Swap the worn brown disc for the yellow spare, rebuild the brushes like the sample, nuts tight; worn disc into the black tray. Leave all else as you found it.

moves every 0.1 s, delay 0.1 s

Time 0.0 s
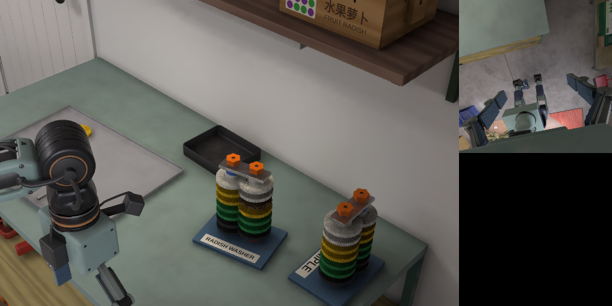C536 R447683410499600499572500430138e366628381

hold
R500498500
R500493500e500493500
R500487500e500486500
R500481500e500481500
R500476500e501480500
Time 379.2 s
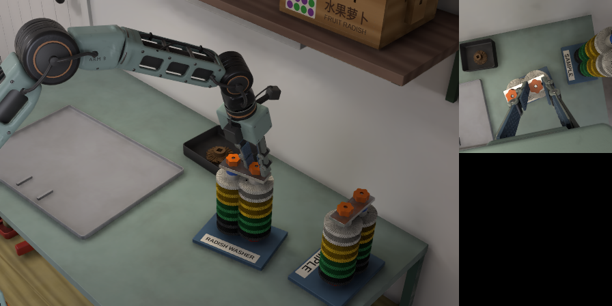C536 R513715539519595524577500437033e424619490

hold
hold
hold
R500500500500502500500
R500501500500504500500
R500501500500508500500
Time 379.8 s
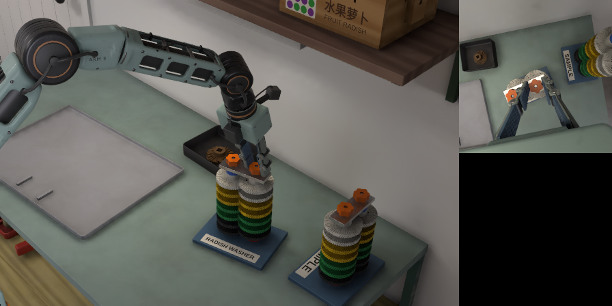C536 R513715539519595524577500436032e424619490

R500501500500511500500
R500501500500512500500
R500501500500510500500
R500501500500508500500
hold
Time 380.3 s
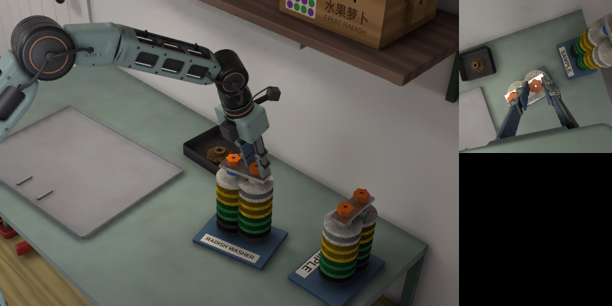C536 R513715539523595521567500426032e421619492

R500501500500503500500
hold
hold
hold
R500501500500506500500
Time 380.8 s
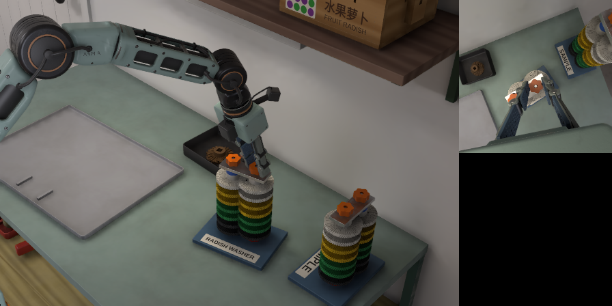C536 R513715539523595520565500424032e421619493

R500501500500511500500
R500501500500516500500
R500501501500519500500
R500501501500517500500
R500501501500513500500
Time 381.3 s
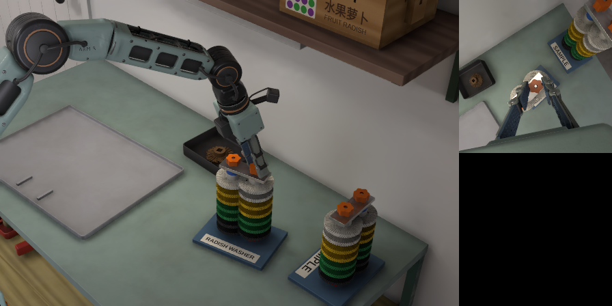C536 R513715539527595514547500412032e418619497

R499501500500509500500
R499501500500505500500
hold
hold
R499500500500504500500
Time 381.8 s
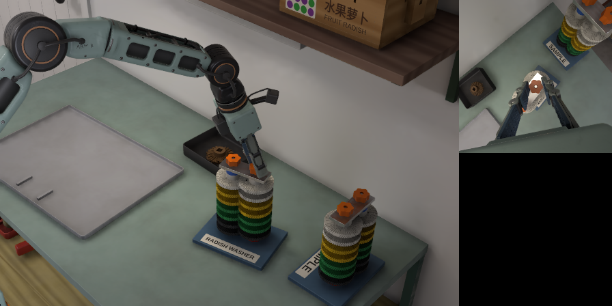C536 R513715539529595512538500407032e417620499

R499500500500507500500
R499500501500509500500
R499500501500511501500
R499500501500511501500
R499500501500509500500
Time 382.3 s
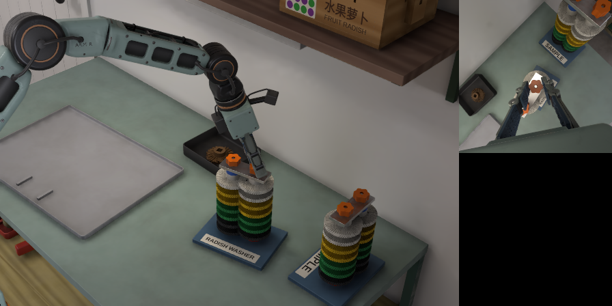C536 R513715539530595508526500403032e415620501

R499500501500507500500
hold
hold
R499500501500506500500
R499500501500509500500
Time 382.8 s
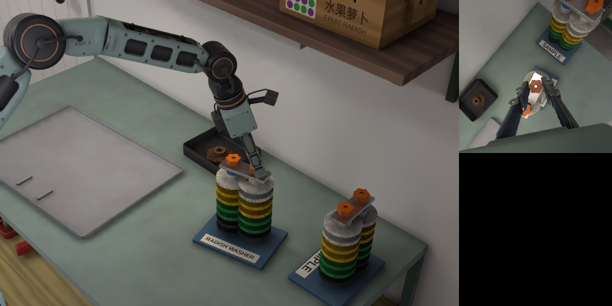C536 R513715539530595506519500402032e415621503

R499500501500510500500
R499500501500510500500
R499500501500508500500
hold
hold
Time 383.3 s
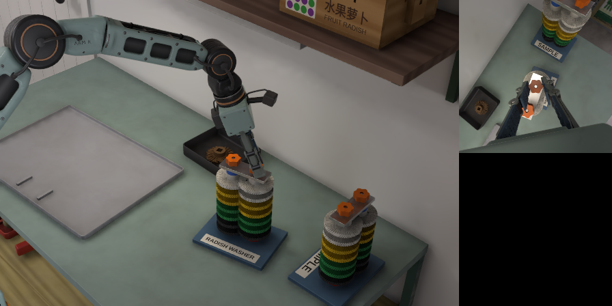C536 R513715539531595502507500400032e414623506

R499500501500503500510
R499500501500502500509
hold
hold
R501499500500499500500
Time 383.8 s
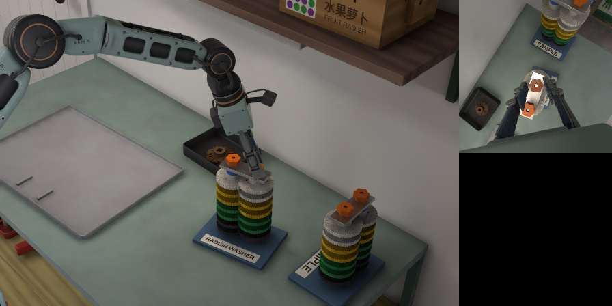C536 R513715540531595501505500400041e414623506

R500499499500491500500
R500498499500482500500
R500499498500471500500
R501500499500464500500
R501500498500461501500e517495473
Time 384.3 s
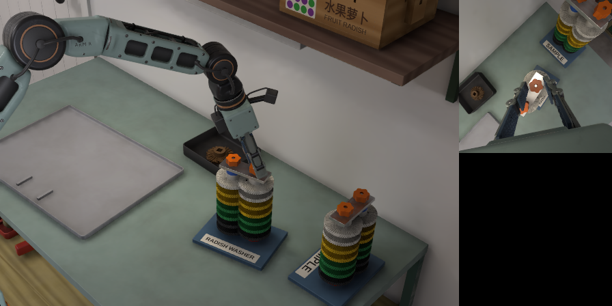C536 R513715539529595511537499407041e415620501

R501500499500460501500
R501501500500460500500
R501501499500460500500
R501500499500460500500
R500500500500461500500
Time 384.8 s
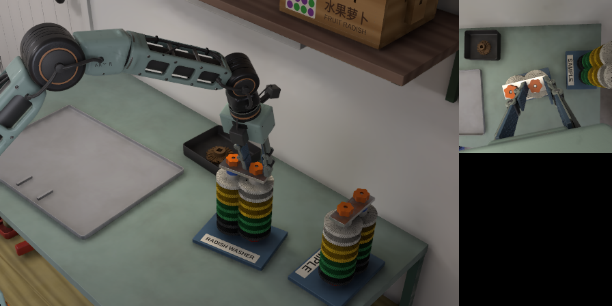C536 R513715539513595527590500457041e426621487

R500501500500467500500
R500501500501476500460
R500501500501486500500
hold
hold
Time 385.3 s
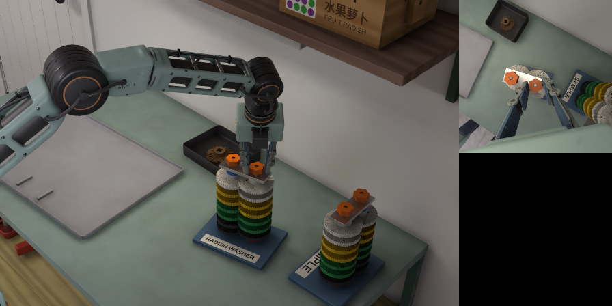C536 R513715539500595531600500501033e436628482

hold
hold
hold
hold
R501501500500503500500
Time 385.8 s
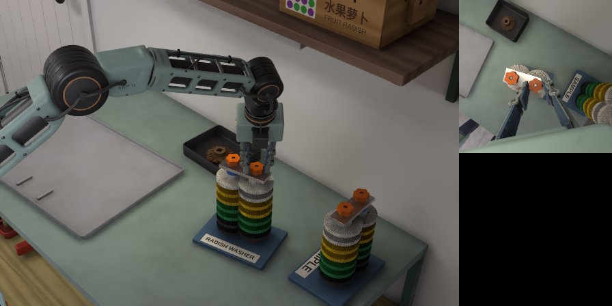C536 R513715539500595531600500501032e436628482

R501502500500506500500
R501502500500510500500
R501502501500513500500
R501502500500512500500
R501502500500510500500
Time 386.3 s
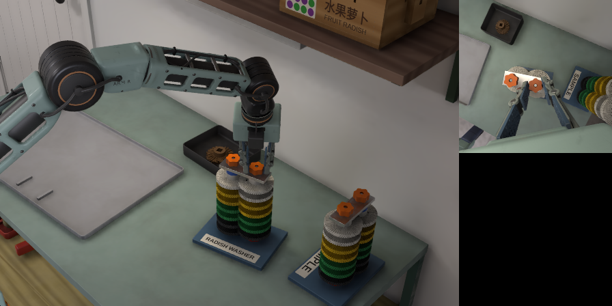C536 R513715539503595531599500490032e434627483

R501502500500507500500
hold
hold
R501502500500503500513
hold
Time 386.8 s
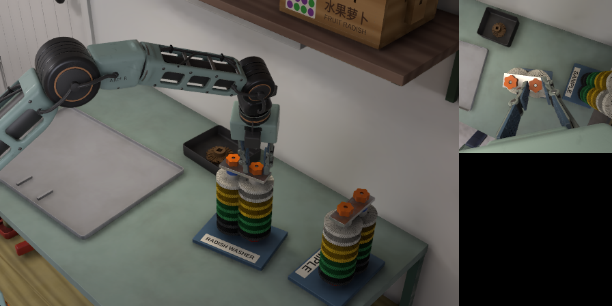C536 R513715539505595531599500484032e433625483

hold
hold
hold
hold
R500498500500503500500
R500497500499507500500
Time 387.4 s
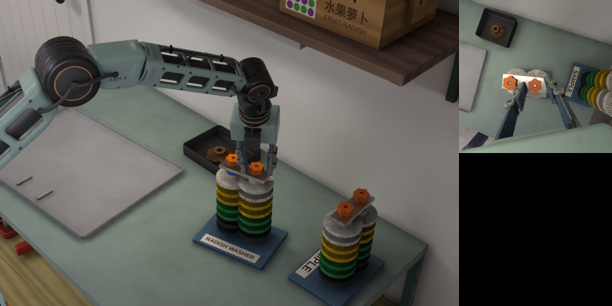C536 R513715539506595531598500482045e432625483

R500496500499512500500
R500495501500515500500
R500493500500517500500
R500493500499518501500
R500493500499519501500
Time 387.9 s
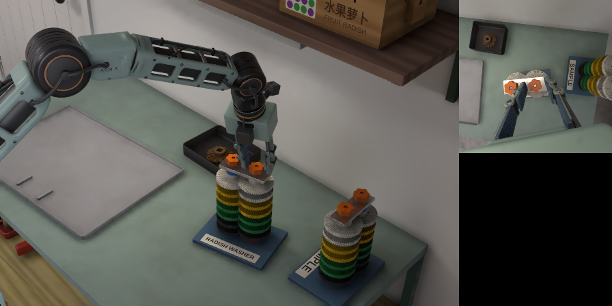C536 R513713539512595528592500460045e428621485

R500495500499519500500
R499494499499518500500
R499493499499518501500
R499494498499518501500
R497494498500517500500
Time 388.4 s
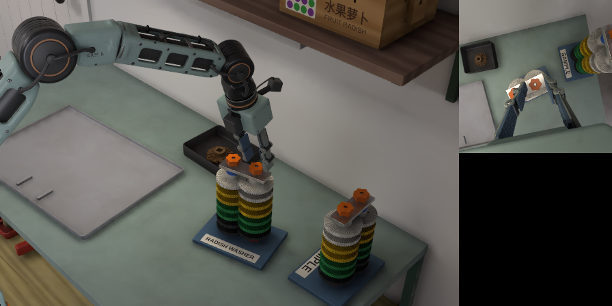C536 R513709539519596521572500431045e422618490

R491490495500515500500
R483484490500511500500
R471482482499506501500
R462482477
R464485479500500500500
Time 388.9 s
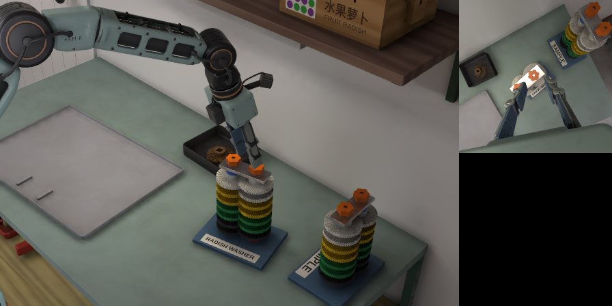C536 R506703534523596515554500416045e412611490

R472489484
R483494490
R491497495
R496498498
R498499499
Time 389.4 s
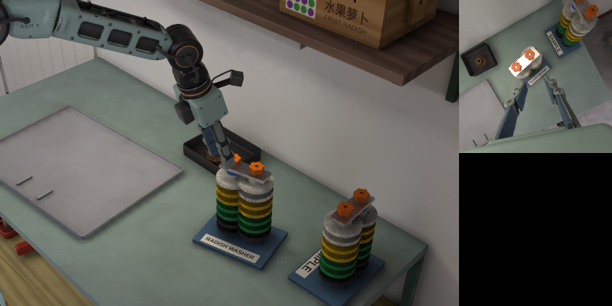C536 R492698526524596515554500416045e401601482

hold
hold
hold
hold
hold
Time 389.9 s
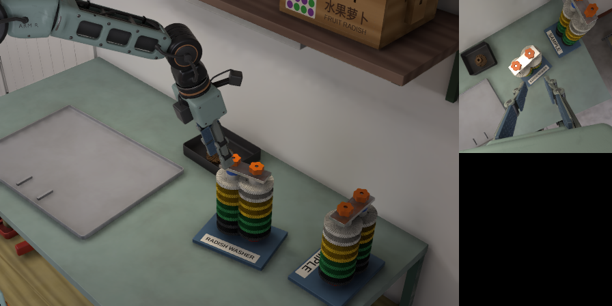C536 R492698526523596515554500416045e400601482

hold
hold
hold
hold
hold
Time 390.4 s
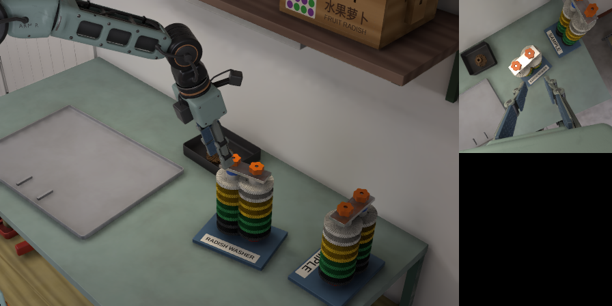C536 R492698526523596515554500416045e400601482

done
